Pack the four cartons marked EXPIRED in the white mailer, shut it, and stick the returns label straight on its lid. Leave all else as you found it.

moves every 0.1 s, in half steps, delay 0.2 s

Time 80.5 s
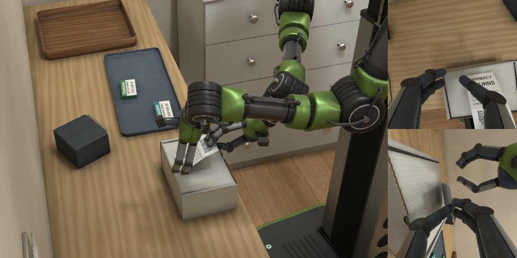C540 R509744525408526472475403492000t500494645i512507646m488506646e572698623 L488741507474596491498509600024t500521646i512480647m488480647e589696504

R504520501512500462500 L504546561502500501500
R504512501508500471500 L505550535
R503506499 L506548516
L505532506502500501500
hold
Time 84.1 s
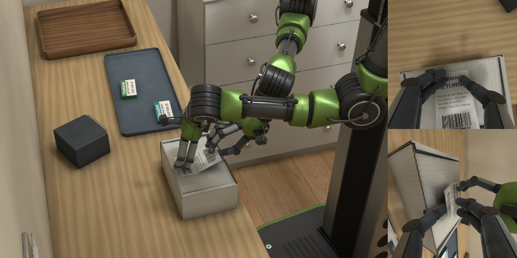C540 R511748526417550474452413485014t500484646i512514646m488515646e573698620 L489753521473596492498507600024t500521646i512480647m488480647e591696506

hold
Lm500499500
R505498503
hold
R506500502
R506500502 Lt500502501
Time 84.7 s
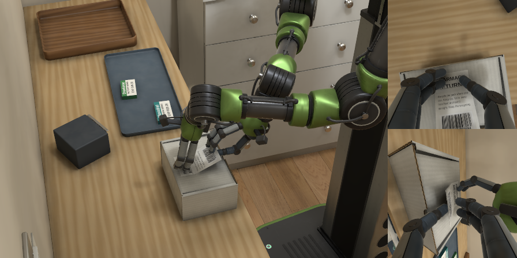C540 R511748526417550474452413485012t500485645i512514646m488515646e573698620 L489753521473596492498507600024t500521645i512480647m488480646e591696506

hold
R506498502
Rt500501500
Lm500500501
R506498502
Rt500499500
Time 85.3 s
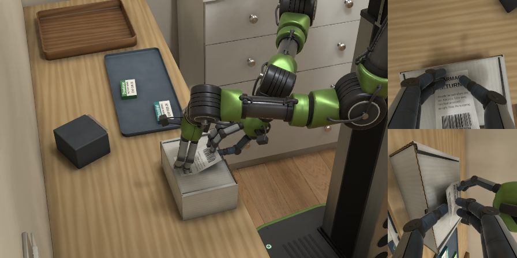C540 R511748526417550474452413485012t500485646i512514646m488515646e573698620 L489753521473596493498507600024t500521645i512480647m488480646e591696506

R503500502t500499500 Lt500502501
R503500502 Lm500499501
R503500502
R506500502
R506500502
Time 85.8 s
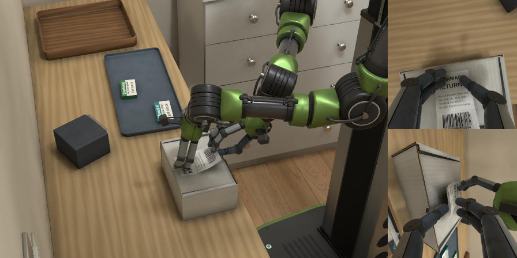C540 R512748526417550474452413485013t500485646i512514646m488515646e573698621 L489753521473596492497507600024t500521645i512480647m488480647e591696506

R508498503
R509498504 Lt500501501
R515498506 Lm500498500
R518500505
R515500503
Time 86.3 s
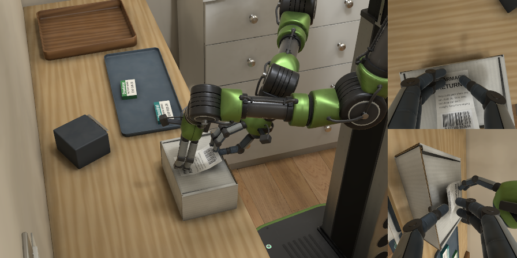C540 R514748527417550474452413485013t500485646i512514646m488515646e573698622 L489753521473596492498507600024t500521646i512480647m488480647e591696506

Lt500502501
hold
R502498501
Lt500503501
R506500502t500496500i500505500m500504500
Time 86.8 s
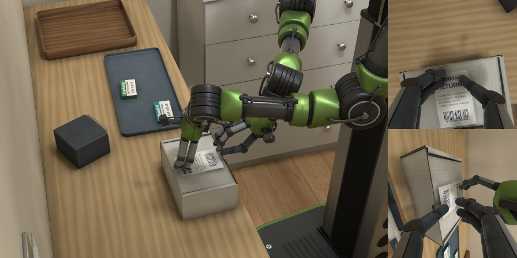C540 R516748527417550474452413485013t500485646i512514646m488515646e573698623 L489753521473596493498507600024t500520646i512480647m488479647e591696506

R524506507498502506500t500491500i500509500m500508500 Lm500500501
R544516513496502512500
R554530517495502514500m500505500
R546542517496502512500
R528554512
R512562508 L504506501
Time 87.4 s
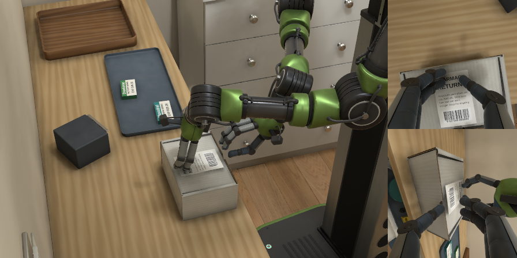C540 R522752530414544474458410487029t500476646i512523646m488522646e571697626 L489753521473596493498507600024t500521646i512480647m488480647e591696506

R495560504 L517506504t500503500
R487550501 L530506509
R488530499 L543506512m500499500
L549508514
L550508512t500501501
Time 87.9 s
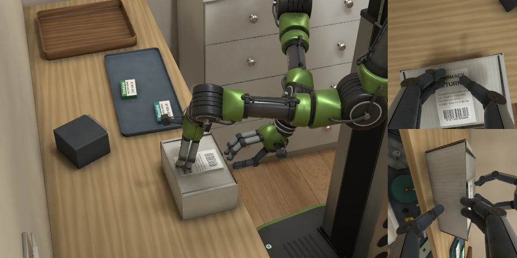C540 R523764531413542474459409488030t500476646i512523646m488523646e570697624 L491753522473596492497507600025t500523646i512480647m488480647e594697507

R503500499 L550508512t500500501
L550508512m500501500
L550508512
L548508511
L548508511
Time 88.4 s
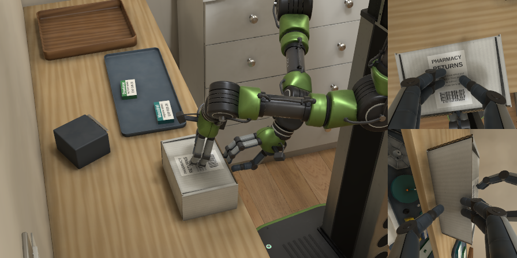C540 R523765531413543474459409488030t500476646i512523646m488523646e570697624 L502753525472596492497507600024t500521646i512480647m488480647e604698507

L549508514t500502500
L547508513
L535506509
hold
Lt500502501
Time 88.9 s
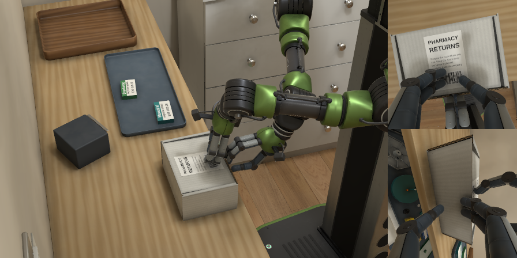C540 R523765531413543474459409488030t500476646i512523646m488523646e570697624 L510754527472596492497507600023t500521645i512480647m488480646e612699506

hold
hold
R525492510t500492500i500509500m500509500 L506480499t500512501i500491500m500490500
R550484520t500483500i500517500m500517500 L505452496t500523500i500483500m500479500
R568470539i500516500m500516500 L503422485t500524499i500481500m500478500
R572458554 L504408473t500511499m500487500
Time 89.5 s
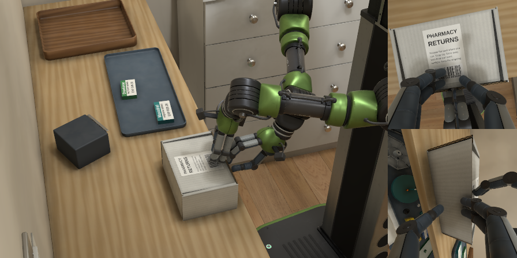C540 R526764532413543474459410488045t500468646i512530647m488530647e570697626 L511751527473596492498507600043t500532646i512473647m488472647e613699506

R569450565 L506402460t500502500m500496500
R567444568 L506400453t500498500
R567444568 L505398450t500498500
R562446565 L505404450
R543462547 L504432466
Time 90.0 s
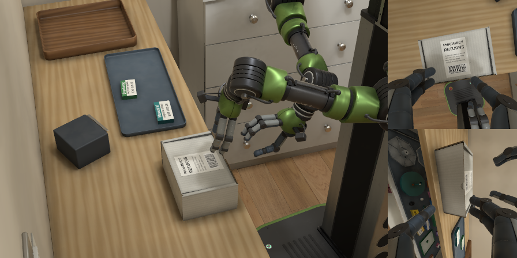C540 R540754544413543474459410488064t500459646i512540646m488540646e561693638 L512732520473596493498507600066t500543645i512460647m488459647e611699506

L504466483
hold
R504498501
hold
hold
